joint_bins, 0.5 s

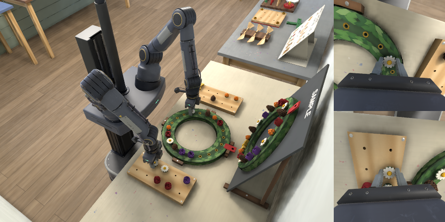R joints 16 32 2 119 -42 31 14, 382 -278 44, 0 1 -100, -16 99 1, 34. L joints -21 43 -10 120 -31 26 51, 377 119 41, 0 0 -100, -16 99 0, 34. Torso joints 532. Base. Camera 826 -770 1105, -39 56 -73, 85 53 -5

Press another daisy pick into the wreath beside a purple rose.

124 101 145 121 153 165 114 52 127 124 129 129 129 131 128 120 128 128 128 128
